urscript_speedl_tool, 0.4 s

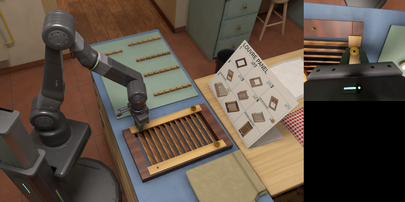R -54 1063 751, 0 100 1, -51 0 86, 25. Base. Camera 2001, 0 76 65, 100 0 0

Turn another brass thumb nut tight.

speedl(in_tool([0.001, -0.001, -0.001, 0.00, 0.00, 0.23]), a=5)
rq_move(162)
set_base([0.000, 0.000, 0.000])
